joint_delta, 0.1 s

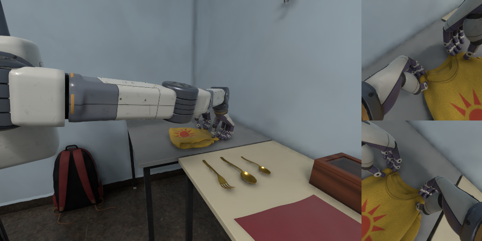R joints 80 3 -83 30 77 -60 32, 752 -39 802, -24 19 -95, 97 3 -24, 22, tips 15 29 124, 21 66 125, 4 65 125, -12 65 122, -28 67 109. L joints 70 5 -41 29 55 -58 -5, 780 91 799, -11 -19 -98, -94 33 4, 22, tips 16 -29 124, 21 -66 125, 4 -66 125, -13 -65 122, -28 -68 110. Torso joints 598. Camera 144 -613 1142, 54 78 -31, 82 -57 0

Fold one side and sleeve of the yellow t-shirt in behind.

R498514497530494498519493t500503500i500496500m500495500r499495500l500495500 L490510499526497493511494t499498500i500504500m500504500r500505500l500506499
